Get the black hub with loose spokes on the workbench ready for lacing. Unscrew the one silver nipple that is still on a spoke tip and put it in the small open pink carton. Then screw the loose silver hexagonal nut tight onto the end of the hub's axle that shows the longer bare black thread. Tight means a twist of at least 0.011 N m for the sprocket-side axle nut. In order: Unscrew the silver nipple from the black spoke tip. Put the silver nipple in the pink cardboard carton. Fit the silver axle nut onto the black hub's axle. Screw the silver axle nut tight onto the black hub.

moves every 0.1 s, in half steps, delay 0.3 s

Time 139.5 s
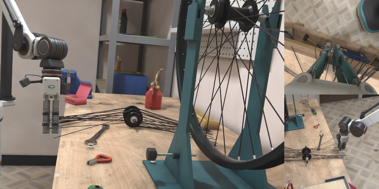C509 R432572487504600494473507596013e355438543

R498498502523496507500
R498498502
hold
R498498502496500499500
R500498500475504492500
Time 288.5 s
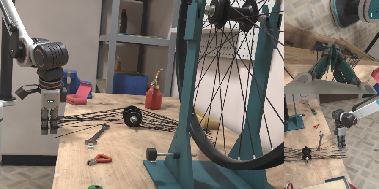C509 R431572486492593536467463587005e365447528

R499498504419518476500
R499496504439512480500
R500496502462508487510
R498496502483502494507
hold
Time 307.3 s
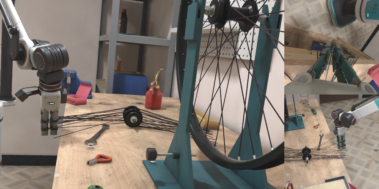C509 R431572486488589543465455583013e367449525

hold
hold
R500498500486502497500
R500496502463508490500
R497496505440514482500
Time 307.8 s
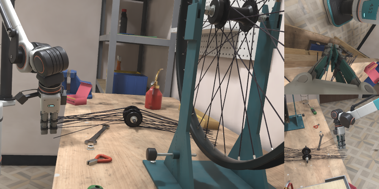C509 R431572486488588547465452581005e368451523

R496496507421518476500
R497496505412520474500
R497498505408520473500
R497498503417516475500
R499496504439512480500
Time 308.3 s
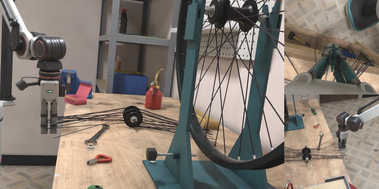C509 R431572487503600499473502596005e357440539

R500496502462508487510
R498496500483502494507
hold
hold
R498498500515498505500
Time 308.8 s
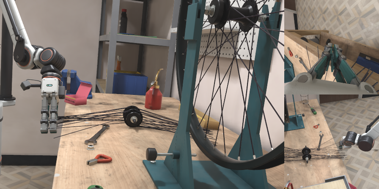C509 R431572487516582445489557581005e355436551

R500500500544492514500
R498498498567486519500
R499496496581482522500
R501496496589480524500
R501498496591480525500
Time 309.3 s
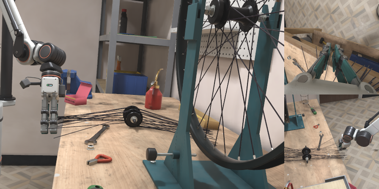C509 R431572487512592463482539590013e352436550

R499498496577482522500
R499496496556486517500
R498496500533492509487
R498498502514498503500
R498498502504500501500
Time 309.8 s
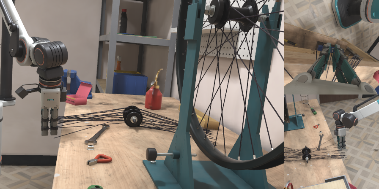C509 R431572486491592537466462586013e364446529

R498498502
hold
hold
R498498500486502497500
R498496502463508490500
R497496505440514482500
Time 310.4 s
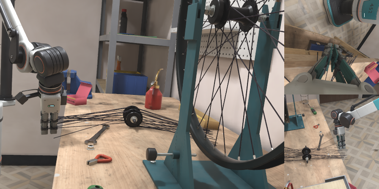C509 R431572486488588547465452581005e368451523

R496496507421518476500
R497496505412520474500
R497498505408520473500
R499498504419516476500
R499496504439512480500
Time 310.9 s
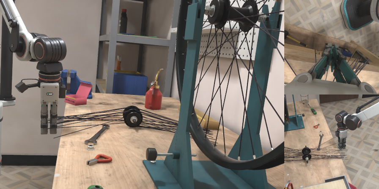C509 R431572486501600508471493595005e357440539

R500496500462508487510
R498496500483502494507
R498498502496500499500
hold
hold
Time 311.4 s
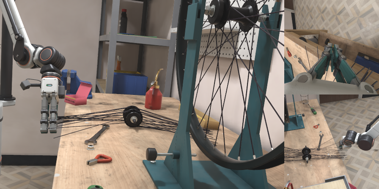C509 R431572487515583447488555583005e355436551

hold
R497498497516496504500
R498498498542490514500
R498498498567486521500
R501496496583482523500
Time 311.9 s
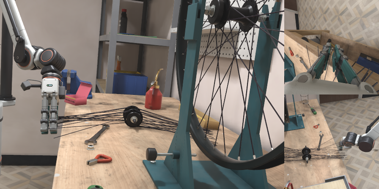C509 R431572487516581443489559580013e355436552

R501496494589480524500
R501496494589480524500
R501498496575484521500
R498498498556488517500
R496496501535492510500
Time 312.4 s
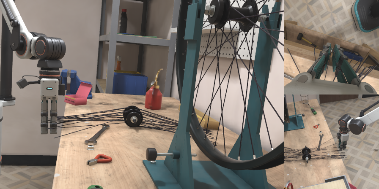C509 R431572487502600504471497596013e357439540

hold
R498498502
hold
hold
R500498500500500500487
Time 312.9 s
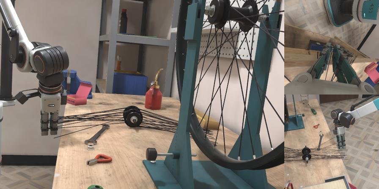C509 R431572486488588546465452581013e368451523

hold
hold
hold
hold
hold
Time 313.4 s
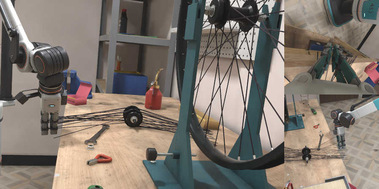C509 R431572486488588546465452581005e368451523

R498498502486502497500
R498496502465508490500
R495496505440514482500
R495496505421518478500
R495496505410520473500
R497498505408518473500
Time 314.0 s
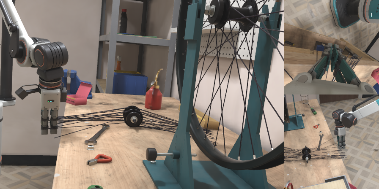C509 R431572486494595530467469589005e365447528

R497496503419516476500
R500496502439512480500
R500498502462508487510
R498498502483504494507
hold
